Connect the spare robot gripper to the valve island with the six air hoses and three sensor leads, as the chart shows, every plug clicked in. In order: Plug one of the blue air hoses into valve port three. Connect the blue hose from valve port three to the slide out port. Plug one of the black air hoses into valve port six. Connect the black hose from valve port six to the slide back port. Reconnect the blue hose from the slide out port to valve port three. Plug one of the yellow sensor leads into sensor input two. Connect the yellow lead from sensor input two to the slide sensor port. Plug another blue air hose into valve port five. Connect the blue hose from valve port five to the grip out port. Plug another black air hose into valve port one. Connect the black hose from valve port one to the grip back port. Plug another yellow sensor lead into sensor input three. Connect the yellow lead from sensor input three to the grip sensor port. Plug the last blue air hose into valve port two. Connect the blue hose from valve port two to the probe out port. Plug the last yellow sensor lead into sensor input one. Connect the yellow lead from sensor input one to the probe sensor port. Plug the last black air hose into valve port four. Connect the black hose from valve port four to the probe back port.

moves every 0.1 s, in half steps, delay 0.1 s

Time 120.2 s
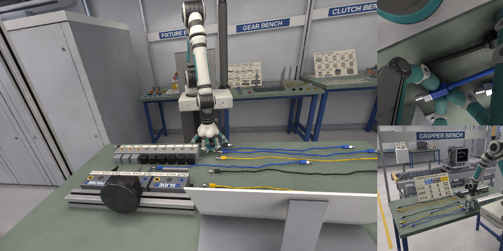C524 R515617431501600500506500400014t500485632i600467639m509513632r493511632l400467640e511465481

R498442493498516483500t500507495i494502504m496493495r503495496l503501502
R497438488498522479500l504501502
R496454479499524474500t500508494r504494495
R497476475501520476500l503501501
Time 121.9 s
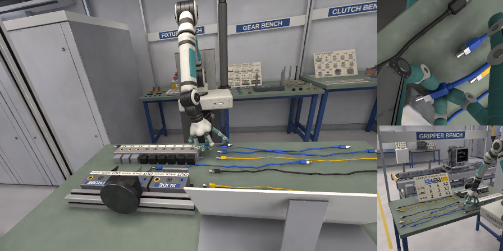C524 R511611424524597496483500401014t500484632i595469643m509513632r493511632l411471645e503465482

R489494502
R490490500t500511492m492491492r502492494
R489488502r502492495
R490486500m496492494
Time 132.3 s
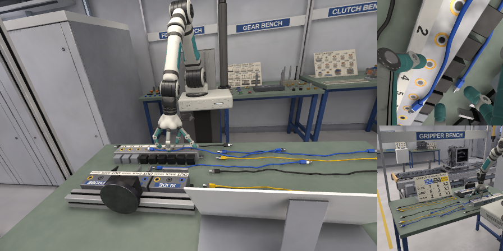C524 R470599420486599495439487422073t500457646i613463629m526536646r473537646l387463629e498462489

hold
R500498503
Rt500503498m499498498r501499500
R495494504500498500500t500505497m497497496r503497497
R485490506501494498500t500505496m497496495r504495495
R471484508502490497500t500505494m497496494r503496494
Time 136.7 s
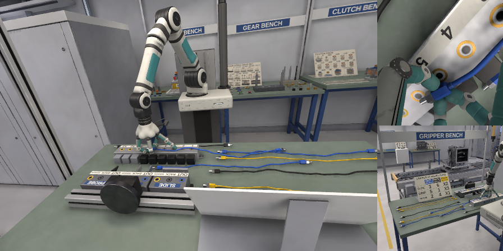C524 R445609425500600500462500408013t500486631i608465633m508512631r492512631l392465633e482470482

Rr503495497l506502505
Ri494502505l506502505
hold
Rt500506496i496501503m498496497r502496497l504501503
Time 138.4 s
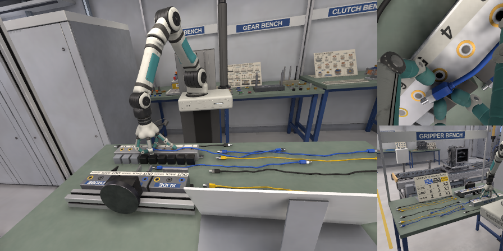C524 R445609425500600500462500408032t500476632i610464632m514519632r486519632l388464630e482470482

R506494499
Ri504499496
Ri503499497
Rt500502500i502500498m500499501r501499501
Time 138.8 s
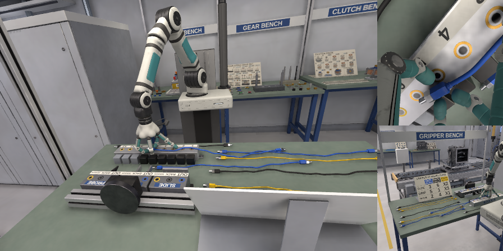C524 R446609425500600500462500408032t500476633i611464630m514519632r486519632l387464630e482469482

Rt500505500m498496501r503496501
Rt500505500m497496500r503496500
Rt500505500i502499498m497496500r503495500
Rt500505500m496496500r503495500
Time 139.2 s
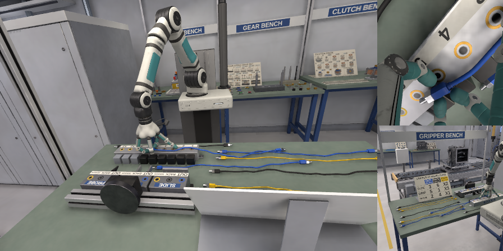C524 R446608425500600500462500408024t500481633i610464631m512516633r488516633l387464630e482469482

Rt500505500m497496500r503496500
Rt500505500m497496500r504495500
Rt500500499m497495499r501499499
Rt500503497i501500499m498497497r502497497
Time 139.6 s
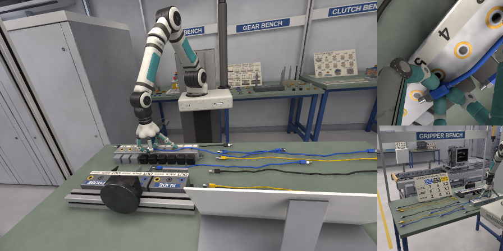C524 R446608425500600500462500408015t500485634i612464630m509513634r491512634l387464630e482469482

Rt500506494i498501502m497496495r503495495l503501503
Rt500510493i495502505m497495494r504494494l506502506
Rt500509494i493502506m497495496r503494496l508502507
Rt500508495i493502506m498495497l507502506
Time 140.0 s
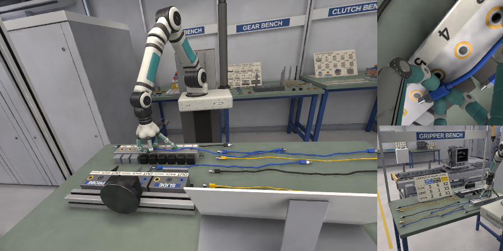C524 R446609425500600500462500408012t500486632i608465634m508512631r492512632l391465633e482469482

Ri494502505l506502505
Rl505502504
Rt500508494i495502504m497494496r503493495
R500496503t500510492m496492494r504492493l504501503
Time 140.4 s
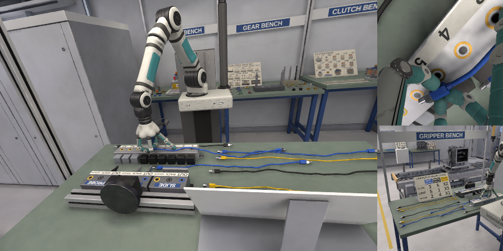C524 R446608425500600500462500408012t500486632i604466637m508512632r492512632l396466637e482469482

R502488501
R506478502500498500500t500511492r504491494
R513468502500496500500l502501501
R532466504500488500500
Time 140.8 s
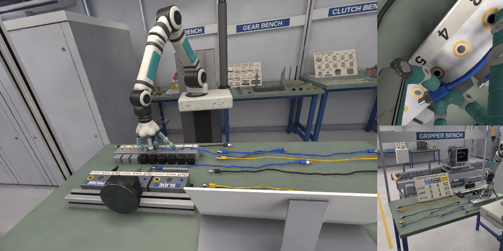C524 R447605425500600500463500407012t500486632i600468640m507511631r492511631l399467640e484467485

R552472507500480500500
R572482507500478500500m497492495l504501502
R585488507500478500500r503491494l505502503
R595494504500482500500
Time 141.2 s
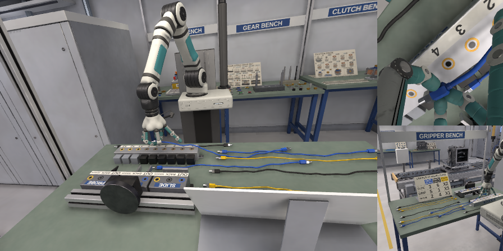C524 R459600426500600500476500403012t500486632i600468640m507511631r492511632l403468641e492463489

R599496502500488500500l504501502
R598498499
R598498499500498497500l503501501
R600498498l503501501
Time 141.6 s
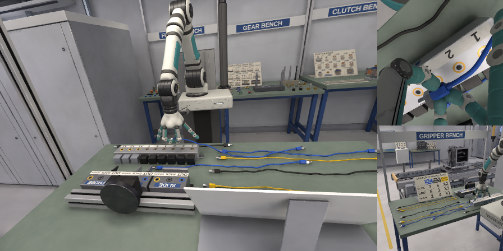C524 R480600426499600500483500401011t500486632i600468640m507511632r492511632l407470644e500461492

R600498498
R597500498498500496500
R593504500499500492500
R577512501497500480500
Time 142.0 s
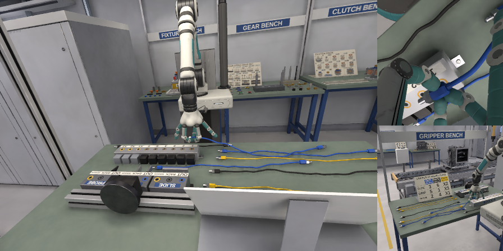C524 R502600425500600499483499401011t500486632i600468640m507511632r492511632l410471645e507460492

R558522499496500472500m498491494r503491494l501500501
R533532500496500469500
R513536502496500472500
R500530503496500482500
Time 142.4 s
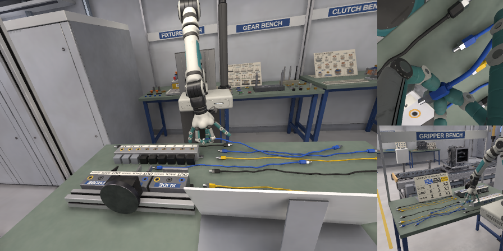C524 R514606425518598497484500401011t500486632i600468640m508511631r492511632l411471645e506463486

R496520502
R496510502
hold
Rt500511491m498491495r502491495
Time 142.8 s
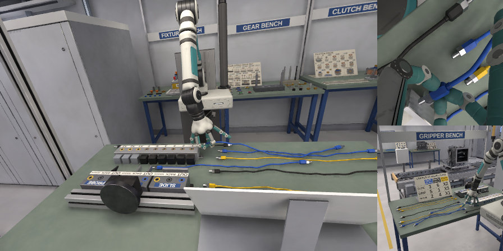C524 R514610425523597496484500401011t500486632i600468640m508511631r492511632l411471645e505464484

hold
hold
R495504504
R492510504500500503500
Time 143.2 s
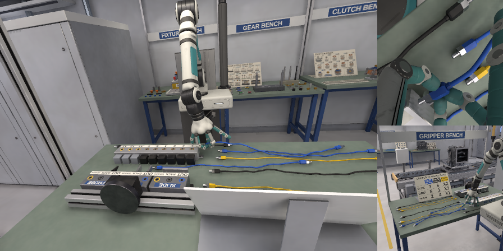C524 R514610425523597496484500401011t500486632i600468640m508511632r492511632l411471645e504464483

R484510505
R478504506
R481498506
R489494502
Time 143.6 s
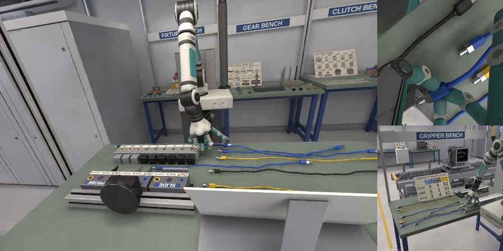C524 R511611425522597496484500401011t500486632i600468640m508511632r493511632l411471645e503465483

R490492500r500490494
R490488500
R488486499498502499500
R487486500
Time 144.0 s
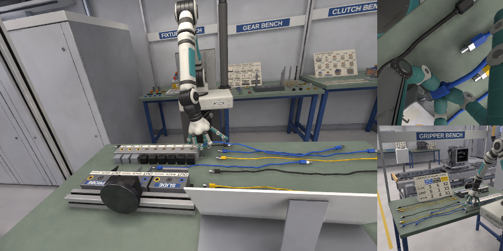C524 R510610425522597496483500401011t500486632i600468640m508511632r493511632l411471645e503464484

R487486500
R487486500
R486486499m499492496r499489493
R486488502500498497500
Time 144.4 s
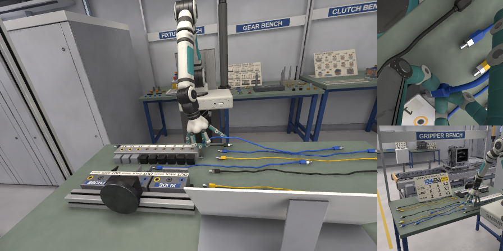C524 R509608425523597496483500402011t500486632i600468640m508511631r494512633l411471645e503463486

R484490501r498488492
R484490501
R484492501
Rm499496498r498487492
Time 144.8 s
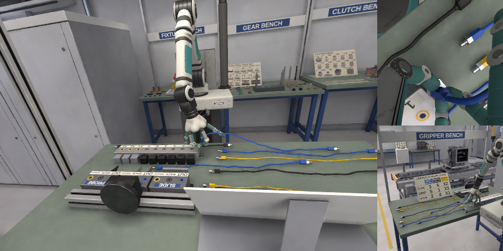C524 R507606425524597496483500401010t500487631i600468640m509507630r494512633l411471645e502463487

hold
R499498502t500511491m499500500r499486491
hold
Rm495499496r502487491
